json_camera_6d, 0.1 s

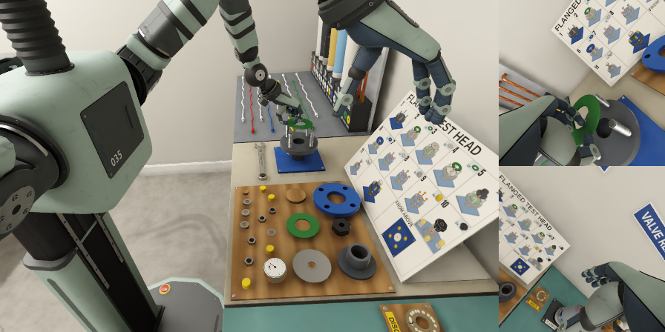R 156 -67 321, 6 80 59, 99 2 -12, 81, tips 13 -10 103, 18 89 104, 3 90 105, -11 90 102. L 137 -138 909, 12 81 57, -98 17 -5, 9, tips 15 -24 91, 15 -53 92, 6 -38 52, -8 -36 48. Base. Camera 573, -6 -80 -59
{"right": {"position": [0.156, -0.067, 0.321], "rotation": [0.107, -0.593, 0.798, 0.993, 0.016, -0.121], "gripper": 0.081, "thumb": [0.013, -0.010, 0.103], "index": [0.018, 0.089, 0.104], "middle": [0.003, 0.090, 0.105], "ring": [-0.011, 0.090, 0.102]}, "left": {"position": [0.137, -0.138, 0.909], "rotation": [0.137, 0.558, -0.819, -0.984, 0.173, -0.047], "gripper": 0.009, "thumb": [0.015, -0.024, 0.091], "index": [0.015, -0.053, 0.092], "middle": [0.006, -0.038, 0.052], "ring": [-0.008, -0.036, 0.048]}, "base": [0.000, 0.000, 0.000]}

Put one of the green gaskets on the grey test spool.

{"right": {"position": [0.155, -0.067, 0.320], "rotation": [0.107, -0.594, 0.797, 0.992, 0.015, -0.121], "gripper": 0.081, "thumb": [0.013, -0.010, 0.103], "index": [0.018, 0.089, 0.104], "middle": [0.003, 0.090, 0.105], "ring": [-0.011, 0.090, 0.102]}, "left": {"position": [0.139, -0.133, 0.920], "rotation": [0.153, 0.556, -0.817, -0.981, 0.182, -0.060], "gripper": 0.000, "thumb": [0.015, -0.031, 0.088], "index": [0.016, -0.044, 0.088], "middle": [0.006, -0.038, 0.052], "ring": [-0.008, -0.036, 0.047]}, "base": [0.000, 0.000, 0.000]}
